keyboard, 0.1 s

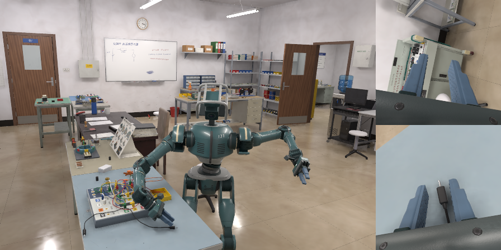R -66 806 1265, 77 63 -8, -11 0 -99, 30. L 641 613 1381, -7 35 -93, -17 92 36, 30. Base. Camera 846, 1 23 97, 100 -2 0

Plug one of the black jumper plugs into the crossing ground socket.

R> f3 s1 q1
